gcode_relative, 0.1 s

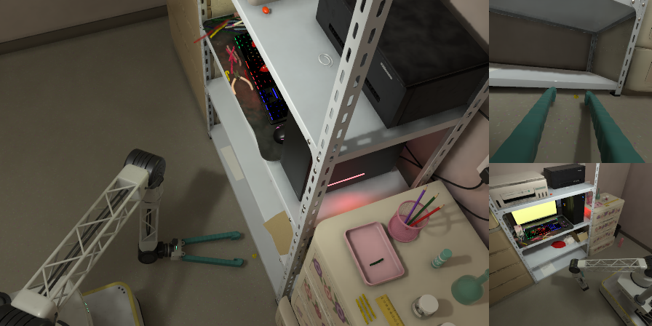R 813 306 40, 95 -25 -19, -25 -97 0, 105. Camera 521 -456 2138, 20 48 -85, 94 -35 2

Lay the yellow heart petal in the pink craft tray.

G91 G1 X10.1 Y-9.9 Z-1.0 A0.0 B0.0 C2.9 S64.9
